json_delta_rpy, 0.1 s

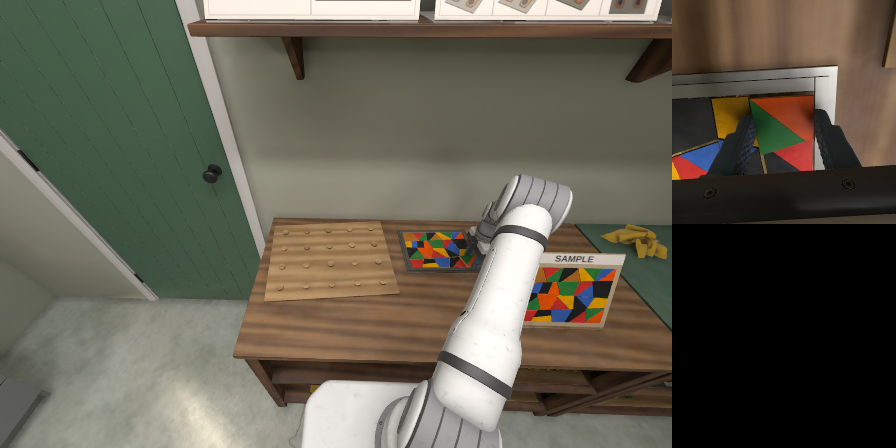R 621 -336 804, 0 0 -100, -100 -7 0, 50. Base. Camera 6 152 1568, 72 2 -70, 3 -100 0

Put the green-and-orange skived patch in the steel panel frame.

{"arm": {"position": {"x": 0.3, "y": -0.5, "z": -1.6}, "grip": 0.42}}
